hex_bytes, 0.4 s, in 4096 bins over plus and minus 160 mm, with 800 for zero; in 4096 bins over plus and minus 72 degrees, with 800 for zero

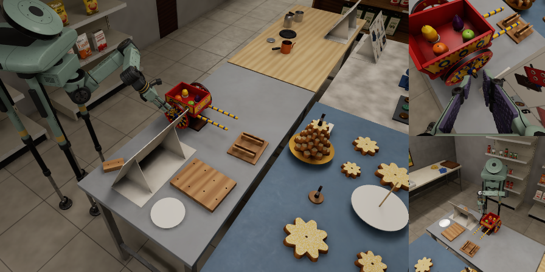R -200 947 1179, 56 82 12, 33 -9 -94, 24. Base. Camera 1140, 0 70 71, 100 0 0

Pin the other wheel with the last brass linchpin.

9248485897988D29356A5800800800
